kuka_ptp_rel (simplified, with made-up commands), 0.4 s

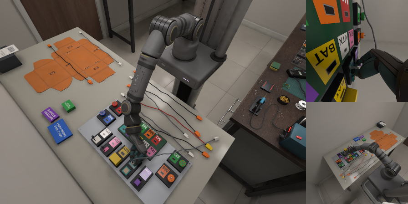R joints -5 63 6 76 -80 -35 -5, 648 208 33, 69 12 -71, -4 99 13, 1, tips 12 32 103, 13 51 106, 5 38 53. Torso joints 577. Base. Camera 747 357 696, -45 -36 -82, -67 74 5

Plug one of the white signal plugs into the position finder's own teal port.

PTP_REL {A1 -0.77, A2 -1.88, A3 -1.33, A4 -0.77, A5 -5.19, A6 -1.38, A7 6.08}
GRIP(4.4)
SET_thumb({thumb_x -5.1, thumb_y -12.0, thumb_z 3.3})
SET_index({index_x -2.3, index_y 16.4, index_z 4.9})
